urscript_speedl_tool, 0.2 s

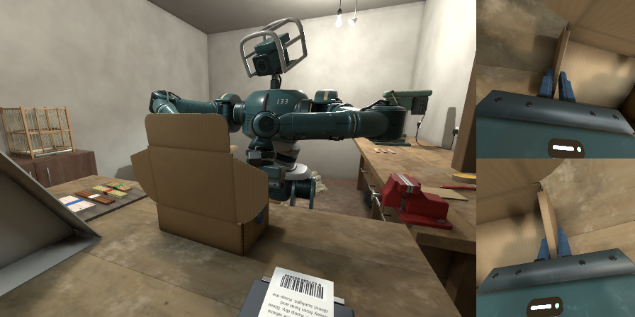R -169 275 545, -20 90 -39, -90 0 44, 10. L 37 244 460, -10 97 -20, -89 1 45, 13. Base. Camera 298, 0 23 97, 100 1 0

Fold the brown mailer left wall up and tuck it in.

speedl(in_tool([0.000, 0.000, 0.000, 0.00, 0.00, 0.00]), a=5) # right
rq_move(235) # right
speedl(in_tool([0.010, -0.011, 0.030, -0.02, 0.55, -0.03]), a=5) # left
rq_move(239) # left
set_base([0.000, 0.000, 0.00])
